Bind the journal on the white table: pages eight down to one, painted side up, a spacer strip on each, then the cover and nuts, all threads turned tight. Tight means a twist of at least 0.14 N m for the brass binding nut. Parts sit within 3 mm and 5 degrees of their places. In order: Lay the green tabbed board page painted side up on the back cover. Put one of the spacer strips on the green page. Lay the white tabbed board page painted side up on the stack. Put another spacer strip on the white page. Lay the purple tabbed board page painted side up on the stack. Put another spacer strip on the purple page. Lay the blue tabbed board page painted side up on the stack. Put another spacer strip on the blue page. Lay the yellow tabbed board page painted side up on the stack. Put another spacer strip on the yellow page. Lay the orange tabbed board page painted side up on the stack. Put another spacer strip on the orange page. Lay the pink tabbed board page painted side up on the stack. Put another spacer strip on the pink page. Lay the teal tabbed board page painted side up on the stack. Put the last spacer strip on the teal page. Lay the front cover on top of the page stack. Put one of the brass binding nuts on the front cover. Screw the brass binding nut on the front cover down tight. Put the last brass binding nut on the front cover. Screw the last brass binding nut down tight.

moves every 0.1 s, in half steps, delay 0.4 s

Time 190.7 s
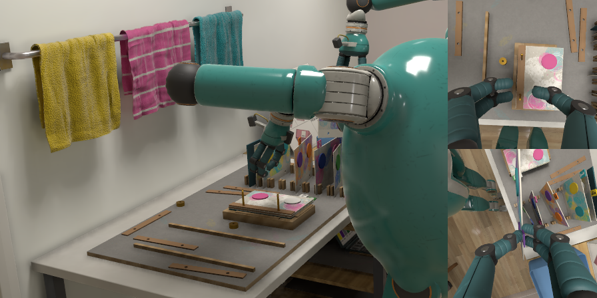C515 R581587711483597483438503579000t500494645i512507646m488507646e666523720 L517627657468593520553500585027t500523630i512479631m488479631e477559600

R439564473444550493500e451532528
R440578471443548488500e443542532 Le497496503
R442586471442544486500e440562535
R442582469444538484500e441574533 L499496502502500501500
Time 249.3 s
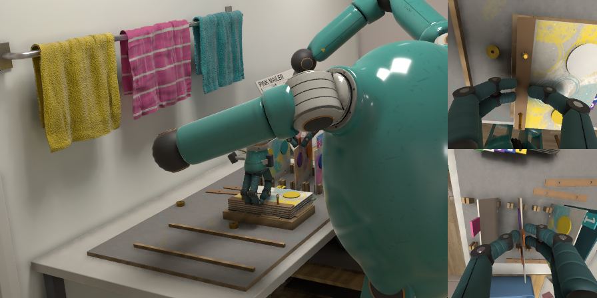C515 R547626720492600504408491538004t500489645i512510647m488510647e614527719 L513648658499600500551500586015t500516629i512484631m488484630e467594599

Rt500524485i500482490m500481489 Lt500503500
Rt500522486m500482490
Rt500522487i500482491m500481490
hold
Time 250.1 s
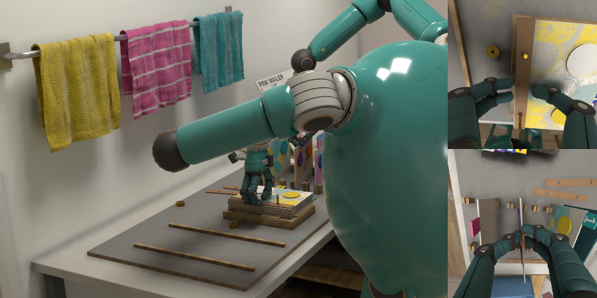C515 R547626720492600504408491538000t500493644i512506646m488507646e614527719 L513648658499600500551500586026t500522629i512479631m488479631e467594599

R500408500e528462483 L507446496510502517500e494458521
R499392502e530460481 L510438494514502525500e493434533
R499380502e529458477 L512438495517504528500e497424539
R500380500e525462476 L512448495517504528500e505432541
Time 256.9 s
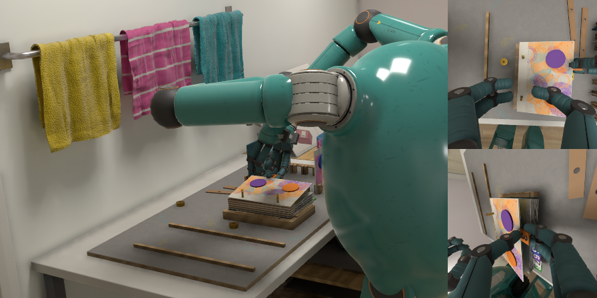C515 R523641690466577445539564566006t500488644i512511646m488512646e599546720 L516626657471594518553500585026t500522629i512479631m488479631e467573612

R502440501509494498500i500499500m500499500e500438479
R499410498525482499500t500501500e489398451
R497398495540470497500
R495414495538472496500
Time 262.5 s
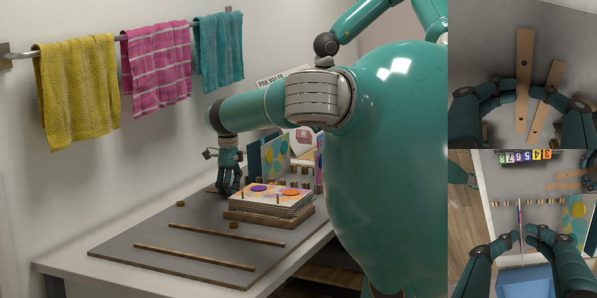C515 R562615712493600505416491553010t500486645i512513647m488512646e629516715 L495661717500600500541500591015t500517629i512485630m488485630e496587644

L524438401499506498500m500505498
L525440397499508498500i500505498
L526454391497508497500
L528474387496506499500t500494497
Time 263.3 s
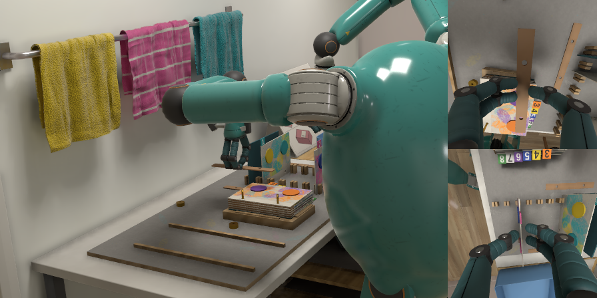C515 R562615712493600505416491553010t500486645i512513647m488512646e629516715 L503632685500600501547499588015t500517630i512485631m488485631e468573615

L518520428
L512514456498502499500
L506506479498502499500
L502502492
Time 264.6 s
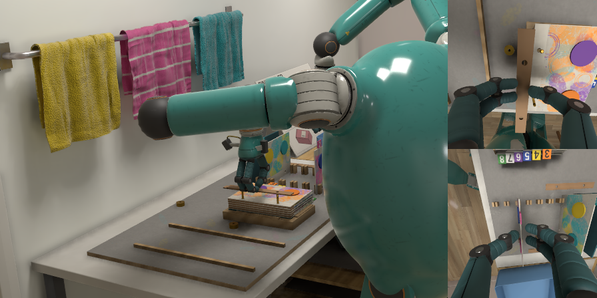C515 R562615711493600505416491553010t500486645i512513647m488512646e627516715 L510637653500600500553500585015t500517630i512485631m488485631e462575596

R500530500 L502508515
R500526500 L500510506
R500520500 L499512502
R500512500 L500512500
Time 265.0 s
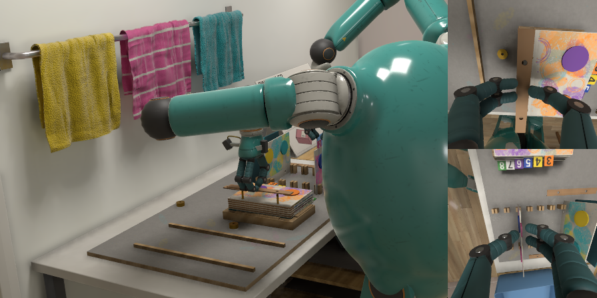C515 R559620708493600505416491553010t500486645i512513647m488512646e623518716 L511639658499600500553500585015t500517630i512485631m488485631e463577601

R502506501 L500508500
L501506498
R500500500
hold
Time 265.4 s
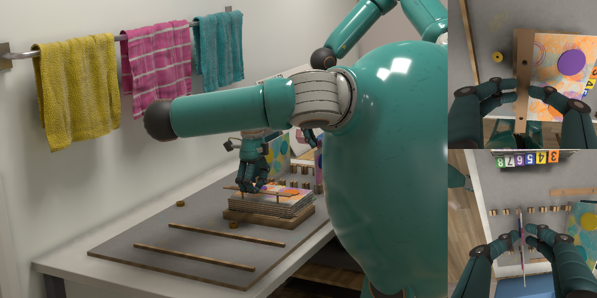C515 R559625708493600505415491553010t500486645i512513647m488512646e620520717 L511641660499600501553500585015t500517630i512485631m488485631e463578602

hold
hold
L500504500
L500510500
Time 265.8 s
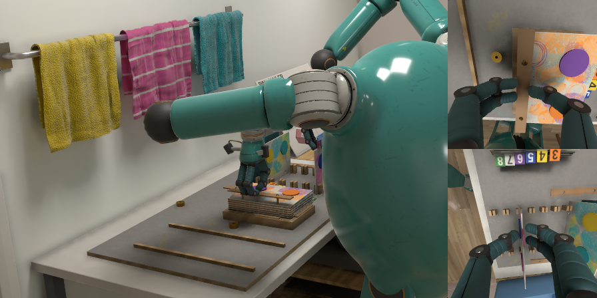C515 R559626708493600505416491553010t500486645i512513647m488512646e620520717 L511642659499600501553500585015t500517630i512485631m488485631e463579602

L500518500
L500518500
L500514500
L500508500
hold
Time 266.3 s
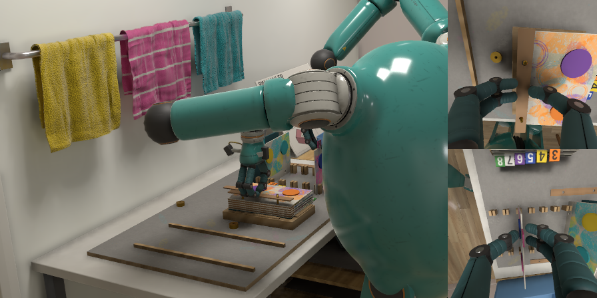C515 R559626708493600505416491553010t500486645i512513647m488512646e620520717 L511643659499600501553500585015t500517630i512485631m488485631e464579601

hold
hold
Rt500505500i500495500m500496500 Lt500497498i500502499m500502499
Lt500501500i500501500m500501500
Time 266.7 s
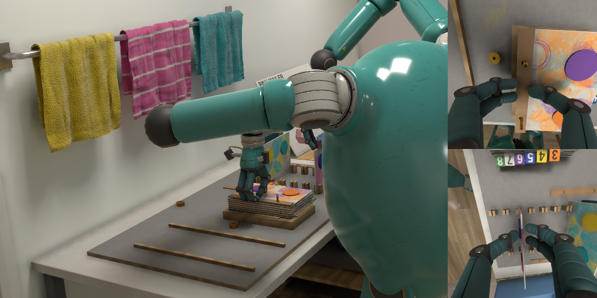C515 R559626708493600505416491553010t500486645i512513647m488512646e620520717 L511646659499600501553500585015t500517630i512485631m488485631e464581601

Rt500505500i500495500m500496500 Lt500502500i500498500m500498500
Rt500505500i500495500m500496500 Lt500503500i500497500m500497500
Rt500504500i500495500m500496500 Lt500506500i500493500m500493500
Rt500500499i500499500m500498500 Lt500504500
Rt500509495i500493496m500494497
Rt500518489i500486492m500487493
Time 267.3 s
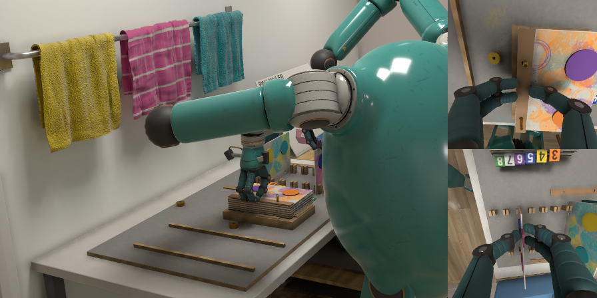C515 R559626708493600505416491553002t500491646i512509647m488509646e620520717 L511646659499600501553500585015t500518630i512486631m488485631e464581601

Rt500525485i500481490m500482490
Rt500524486m500483491
R500494500 L500496500
R500484500 L500488500
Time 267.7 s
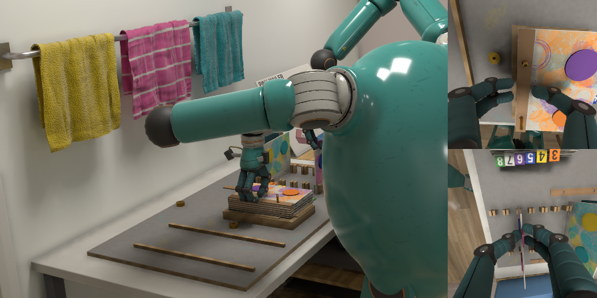C515 R559626708493600505416491553000t500492645i512507647m488507646e620520717 L511646659499600501553500585026t500523630i512479631m488479631e464581601

R500466500t500522487e515484492 L504472499503500505500
R500446500e527472487 L509452496509500513500
R500422500e536468483 L518434495514500523500
R500402500e541464478 L524430490520500533500
R499390502500502500500 L526440491519502535500
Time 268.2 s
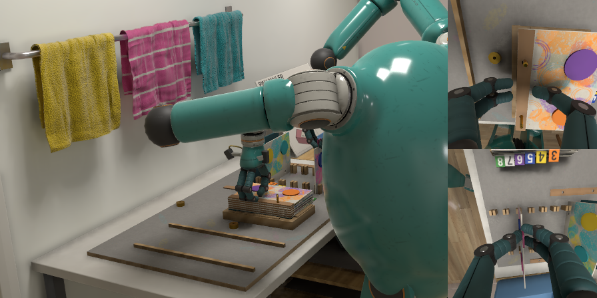C515 R559624708493600505416491553000t500493644i512506646m488507646e621520717 L511645659499600501553500585027t500523630i512479631m488479631e464580601

R496394501498506501500 L519458493514502525500
R490418499489514503500 L509476496508500515500
R479452500479526507500
R471488500470540510500e503514511
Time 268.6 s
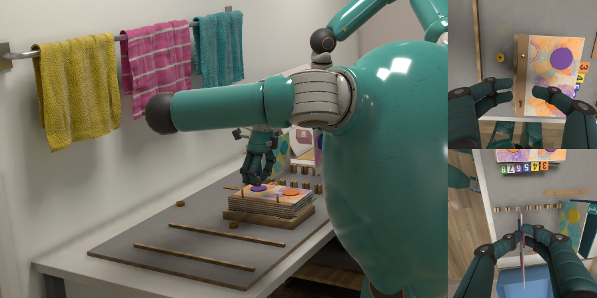C515 R559605708492600505416491553000t500493644i512506646m488507646e631511712 L514630658480597513553499585027t500523630i512479631m488479631e465572609

R463520500462552510500e492526521
R458538501454558508500e486538529
R456546500450558507500e484550535
R456546500449556502500e482554534
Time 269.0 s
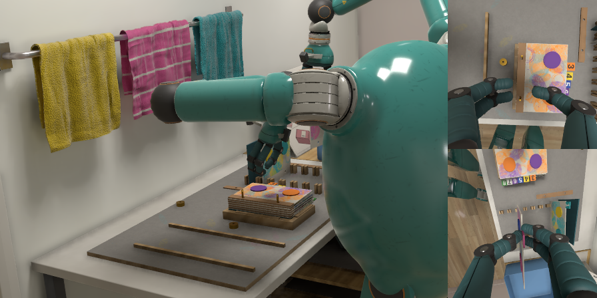C515 R557591708489599498422493562000t500493644i512506646m488507646e635510711 L516626657471594518553500585027t500523630i512479631m488479631e467570612

R457542498449554498500e481556532
R457548498445552495500e478564533
R457548498442550492500e474570532
R457546498441548488500
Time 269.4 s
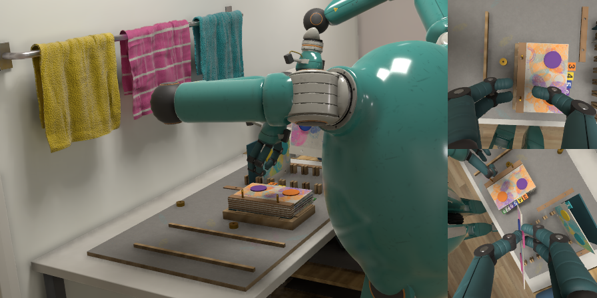C515 R548597707477593473454514587000t500493644i512506646m488507646e632518717 L516626657471594518553500585027t500523630i512479631m488479631e467571612

R457546498440544483500
R457544496441538481500
R459546491447532483500
R461542483458524486500
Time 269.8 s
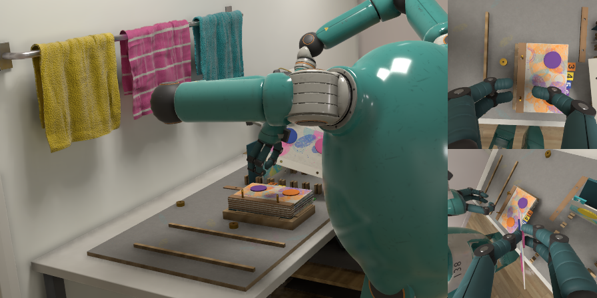C515 R538607706465578449490552585000t500493644i512506646m488507646e627532724 L516626658471594518553500585027t500523630i512479631m488479631e467570612

R466534474472516490500
R470528467483508493500e470528496
R474522466e473516494
R481518472e483510495
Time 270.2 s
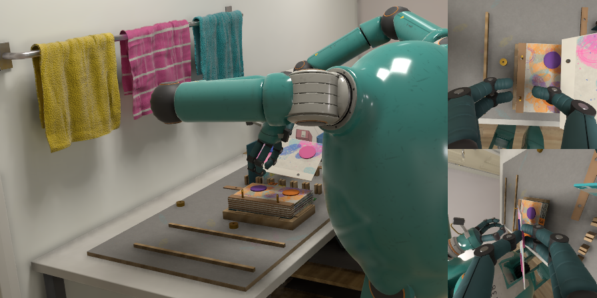C515 R528616704456557431520581555000t500493644i512506646m488507646e619549728 L516626658471594518553500585027t500523630i512479631m488479631e467570612

R489514480e490506497
R494506490 L502500501
hold
hold
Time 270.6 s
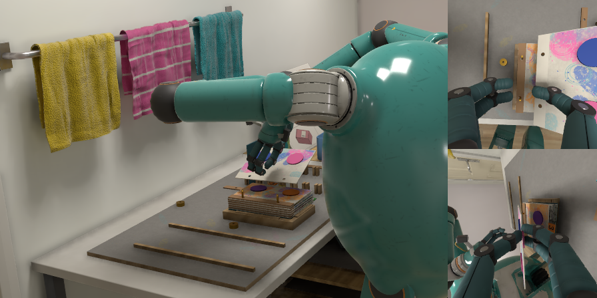C515 R522622698454549426529587540000t500493644i512506646m488507646e613557728 L516626658471594518553500585027t500523630i512479631m488479631e467570612

hold
hold
hold
R496500493499500504500
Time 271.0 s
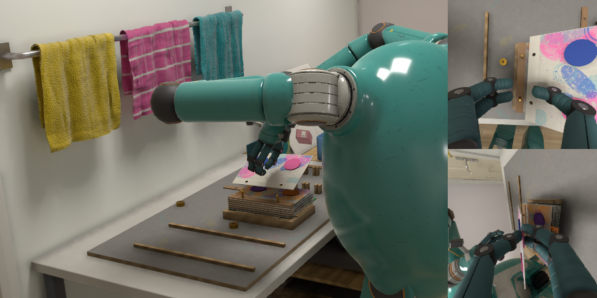C515 R520624695454550426528587541000t500493644i512506646m488507646e611558728 L516626658471594518553500585027t500523630i512479631m488479631e467570612

R490502485500498506500
R487504480
R487504480499498502500
R492508483499498502500
R494510490
R497510497t500522488m500482491
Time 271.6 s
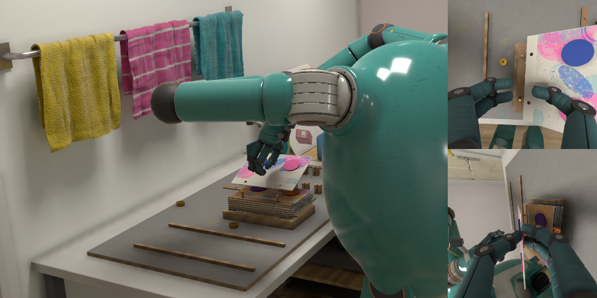C515 R519624694453548426526587541000t500493644i512506646m488507646e611559728 L516626658471594518553500585027t500523630i512479631m488479631e467570612

R498510499
R500510500
R500510500
R500514500
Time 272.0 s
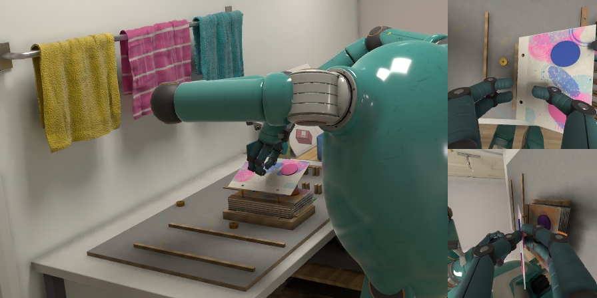C515 R517625690454548425524588541000t500493644i512506646m488507646e609560727 L516626658471594518553500585027t500523630i512479631m488479631e467570612

R501516498
R500512500
R500506500
R500502500
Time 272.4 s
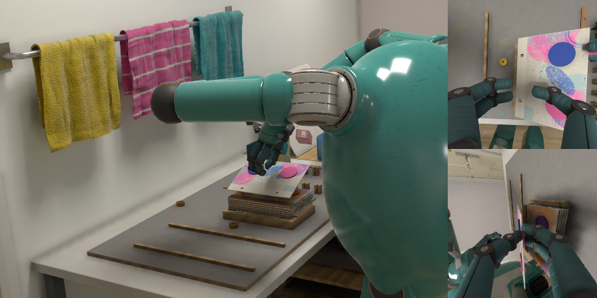C515 R517628690454548426524588541000t500494645i512506646m488507646e608562727 L516626658471594518553500585027t500523630i512479631m488479631e467570612

hold
hold
R501508502510500494500t500511495i500490496m500490496
R503518505520500487500t500500499i500499500m500499500
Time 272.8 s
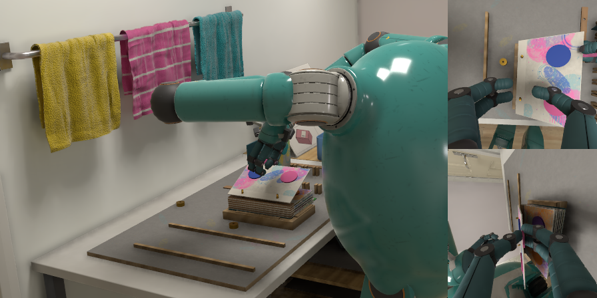C515 R517630690454548425524588541000t500494645i512506646m488507646e608564727 L516626658471594518553500585027t500523630i512479631m488479631e467570612

R504526507531500480500t500498500i500501500m500501500e464440481
R507532510538500475500t500497500i500503500m500502500
R507528512535500479500t500497500i500504499m500503499
R507522512525500484500t500492500i500508499m500508499
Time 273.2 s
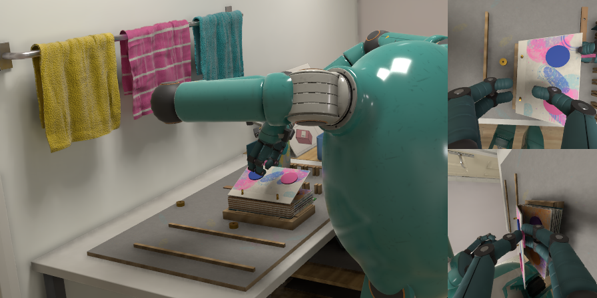C515 R517632690455553428527585545000t500493645i512507646m488507646e608563727 L516626658471594518553500585027t500523630i512479631m488479631e467570612

R507512510513500491500t500485500i500515499m500516499
R506500508t500485499i500513500m500517499
R506496508t500492500i500508500m500509500
R506490508i500502501m500502501
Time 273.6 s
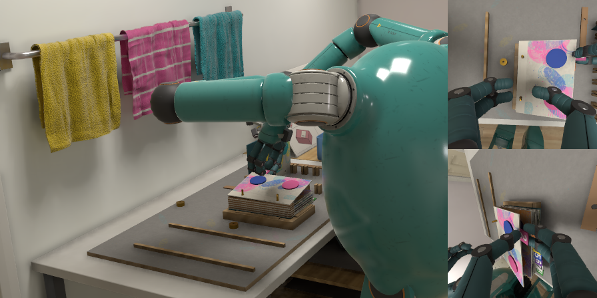C515 R519638693465575444539567564005t500489645i512510646m488511647e600550722 L516626657471594518553500585027t500523630i512479631m488479631e467570612

R503468503504498499500m500498501
R500442500509494498500
R497416497526482497500
R497406497540472497500e478388438
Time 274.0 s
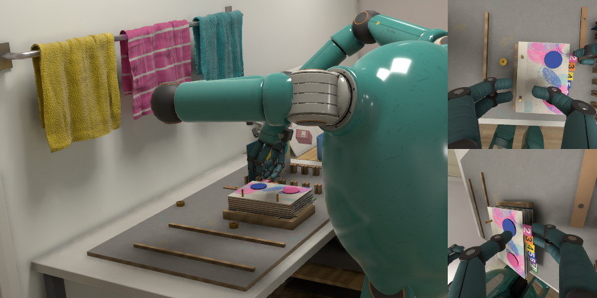C515 R520638695467577446540563566032t500475645i512523646m488525646e599547721 L516626658471594518553500585027t500523630i512479631m488479631e467570612

R497422495538472496500
R499450496526480495500
R500480500512490495500
hold
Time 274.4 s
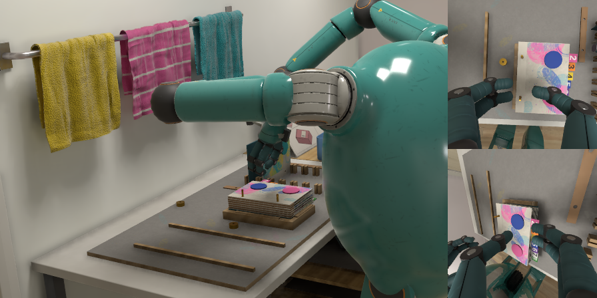C515 R520625695472585455534553578031t500476645i512523647m488523647e599537718 L516626658471594518553500585027t500523630i512479631m488479631e467570612

hold
hold
hold
hold
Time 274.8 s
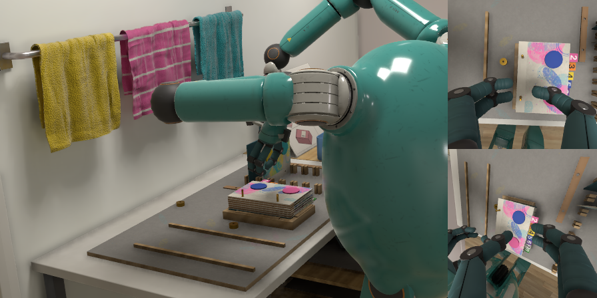C515 R520616695479592466526538589031t500476645i512523647m488523647e595522708 L516626658471594518553500585027t500523630i512479631m488479631e467570612

R503496513505488504500t500508500i500494500m500492500 L495500519502490492500t500507501i500493500m500493500
R506490529513476506500t500511500m500489500 L491500541503478482500t500513503i500484506m500484506
R510482555524456509500i500494500m500495500 L484502572505462466500t500516511i500479515m500479515
R514476577532438511500t500504500i500494500m500495500 L478504600507446454500t500517514i500483514m500483514
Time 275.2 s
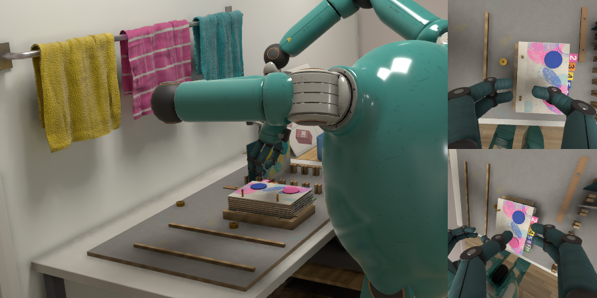C515 R520616695479592466526538589031t500476645i512523647m488523647e595522708 L516626658471594518553500585027t500523630i512479631m488479631e467570612

R517478588537426510500t500502499i500496499m500497499e516502511 L474506615504436449500
R520486593537422508500t500508497i500492497m500491497e511504511 L472512621498434448500i500496503m500496503
R519498595536420504500t500502499i500498499m500498499 L472522623494434448500t500502502
R518510590535422500500t500506498i500495498m500496498e508532525 L473532619489436451500m500499501
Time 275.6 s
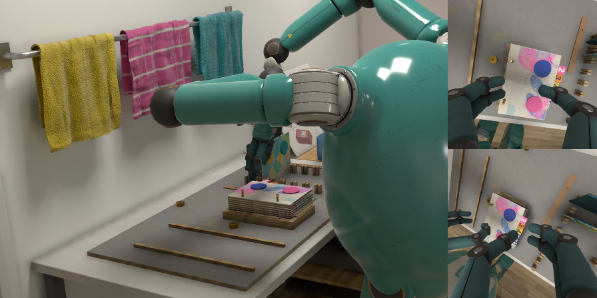C515 R522612706482595476494524597014t500486645i512516647m488516647e598522709 L513627672489598516527488596063t500539639i512459643m488459643e466574611

R514510575528436497500t500496502i500503502m500503502 L475532605487444457500t500501500
R512512560522450496500t500501500i500499500m500499500 L479534590486452463500
R510514544518458497500t500505498i500496499m500496499e505528518 L482538578484458468500
R505510533513470497500t500497502i500501501m500501501e508524517 L485540567486466475500
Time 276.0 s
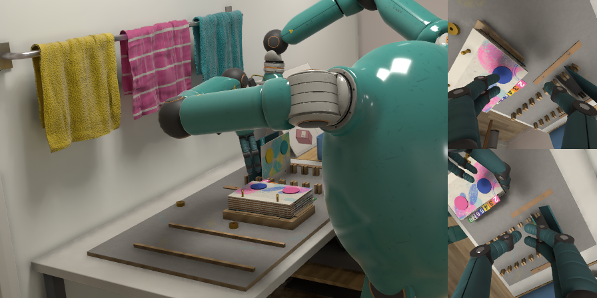C515 R526612726488599493440499580004t500490643i512511645m488511645e600526713 L508631697521597512475494597074t500545645i512455646m488455646e472582620

R506508524507480498500t500496502i500502501e502514509 L487544553489474480500
R503504513504488499500e499504502 L492534537491482487500
hold
L499504502500498500500
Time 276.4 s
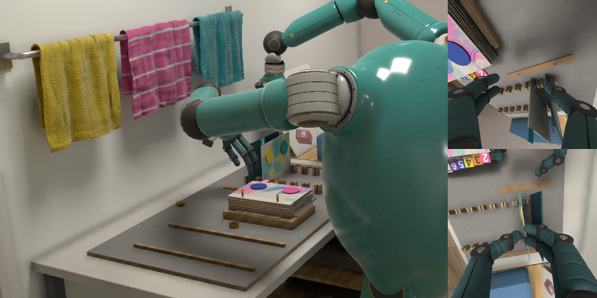C515 R529614737492600503418492557000t500492643i512509645m488509645e602532717 L505639714542590510447515583074t500546646i512455646m488455647e484586633

hold
L498502499
hold
R500498500500498500500
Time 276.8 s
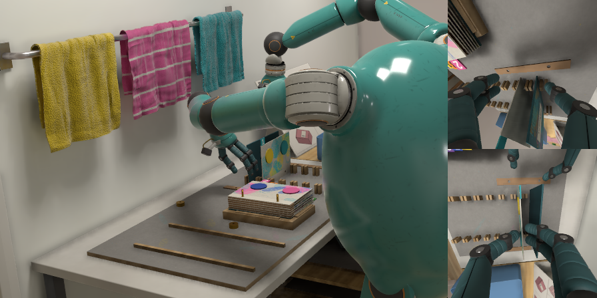C515 R529614739492600504415491552009t500487646i512513646m488512647e602532717 L504644719547588510442522578074t500546646i512455646m488455647e491586640

hold
hold
L502508501
L502520499
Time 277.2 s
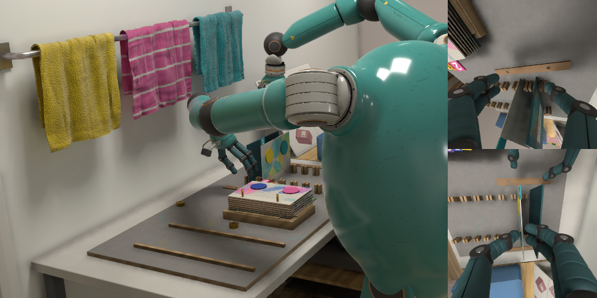C515 R529615739492600504415491552009t500487646i512513646m488512647e602532717 L504644719547588510442522578074t500546646i512455646m488455647e491586640

L505532497
L505538497
L503536497
L502528499
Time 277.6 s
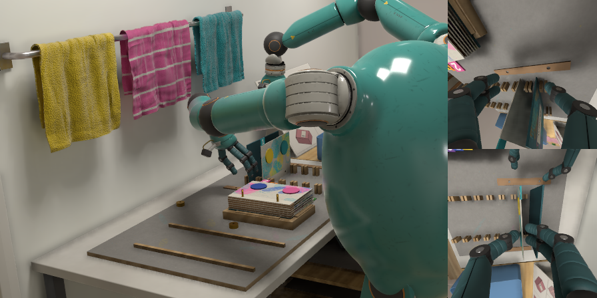C515 R529614739492600504415491551009t500487646i512513646m488512647e602532717 L504646718547588510442522578074t500546646i512455646m488455647e491587640

L500516500
L500510500
hold
hold
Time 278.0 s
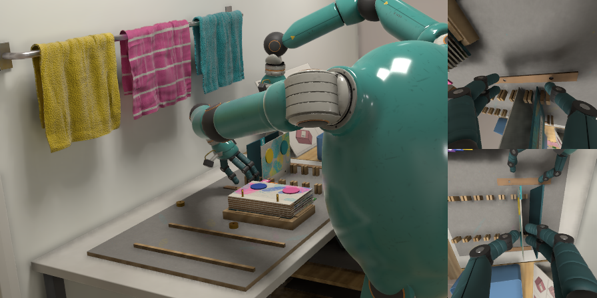C515 R529614739492600504415491551009t500487646i512513646m488512647e602532717 L505652718547588510442522578074t500546646i512455646m488455647e493590640

hold
L494502498
L489504495
L480502488
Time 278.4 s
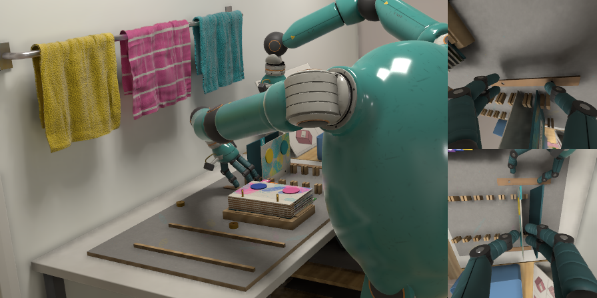C515 R529614739492600504415491551009t500487646i512513646m488512647e602532717 L505654718547588510442522578074t500546646i512455646m488455647e494591640

L471500484
L466500482
L466500482
L464500481
L464500481
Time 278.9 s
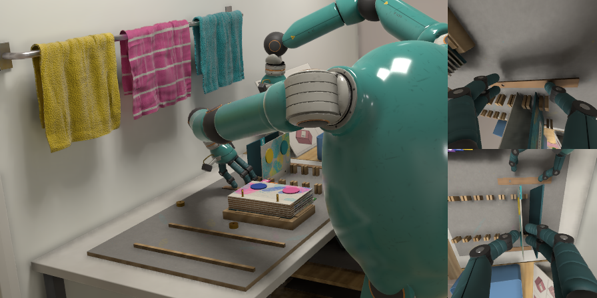C515 R529614739492600504415491551009t500487646i512513646m488512647e602532717 L503655717546588510442522578074t500546646i512455646m488455647e492591639

L466498482
L469494483
L480488488
L491482495
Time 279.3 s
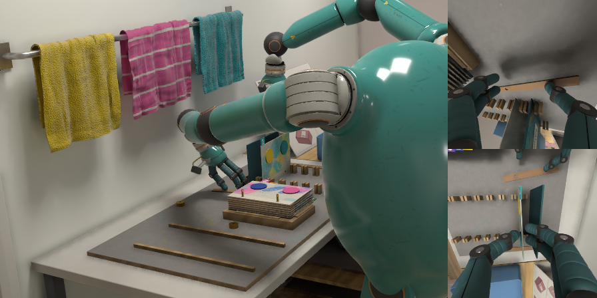C515 R529614739492600504415491551009t500487646i512513646m488512647e602532717 L494655712547588510442522578074t500546646i512455646m488455647e488591636

L498486499
hold
hold
L505490505506514510500t500496497i500505496m500504496
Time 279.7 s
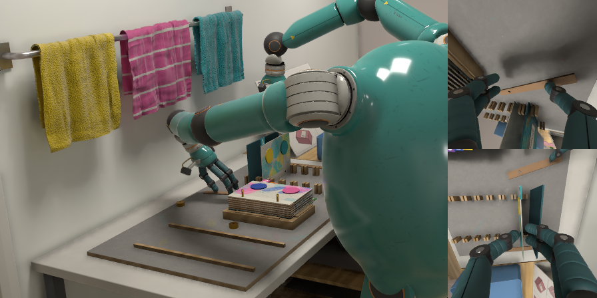C515 R529614739492600504415491551009t500487646i512513646m488512647e602532717 L489653709546588510442522578074t500546646i512455646m488455647e485590633

L512480510511530522500t500492492i500512486m500512486
R500500500 L517484515512548532500t500488486i500513485m500513484
L522496517512560539500t500489486i500511488m500511488
L524502519510566540500t500491491i500510495m500510495
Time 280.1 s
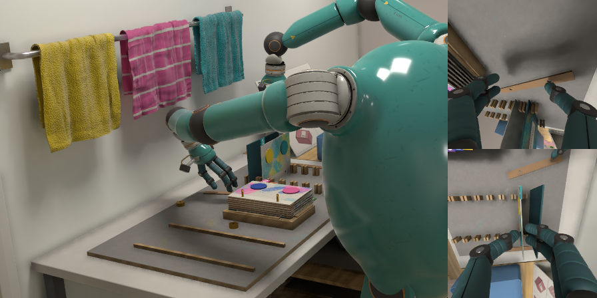C515 R529614739492600504415491551009t500487646i512513646m488512647e602532717 L489652709546588510442521579074t500546646i512455646m488455647e485589633

L520502518506566537500i500510499m500510499
L520500518503560534500t500497499i500505500m500506500
L517502515500550529500t500496500i500505500m500505500
L512502510499536518500t500495500
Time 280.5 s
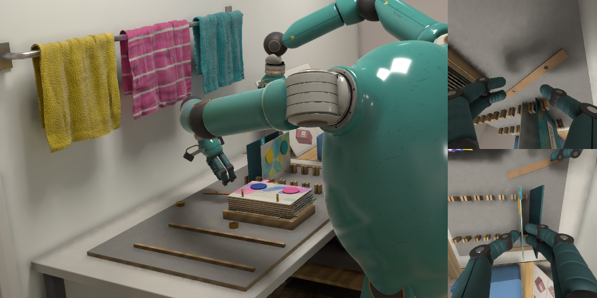C515 R529614739492600504415491551009t500487646i512513646m488512647e602532717 L492649712529596506468504594049t500534634i512469632m488469632e486586635

L505500505497522512500i500501500m500501500
L501500502498510506500t500495499i500501499m500501499
Lt500498500
Lt500500499i500502499m500502499
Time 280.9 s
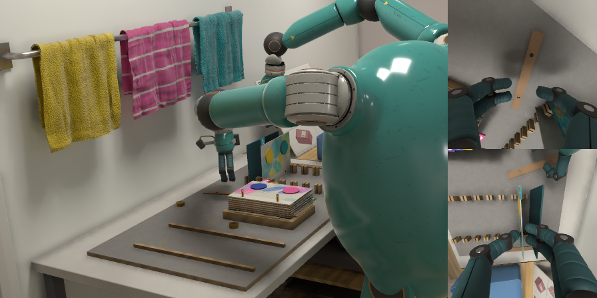C515 R529614739492600504415491551009t500487646i512513646m488512647e602532717 L495650716503600501515499599033t500528630i512477631m488477631e492582641

L500500500t500499499i500503499m500503499
Lt500499500i500500501m500501500
Li500499501m500499501
Lm500498501
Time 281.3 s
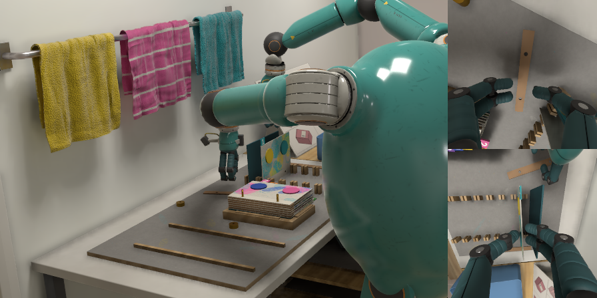C515 R529614739492600504415491551009t500487646i512513646m488512647e602532717 L496650716500600500522500598027t500523629i512479630m488479630e493582642

hold
L500502500
L502510501500502500500
L502522501500506500500
L504538499500510500500
L504550499500512500500
L504546501
